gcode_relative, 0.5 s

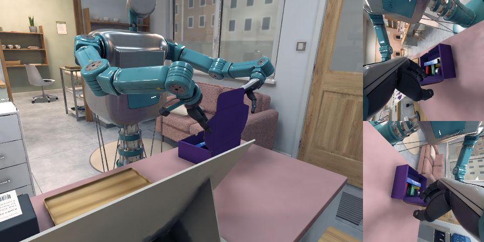R 608 -141 971, 42 39 -82, -71 70 -3, 36, tips 15 21 124, 21 72 125, 4 72 125. L 604 159 969, 43 -38 -82, 69 72 2, 36, tips 15 -21 124, 21 -73 125, 4 -73 125. Base. Camera 1011 -741 1223, -62 72 -31, 76 65 2

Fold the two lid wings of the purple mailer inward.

T1 G91 G1 X-2.3 Y15.3 Z-0.8 A-0.1 B0.1 C-10.4 S35.7
T2 G91 G1 X-1.9 Y-15.4 Z-0.9 A0.0 B-0.4 C10.2 S36.5
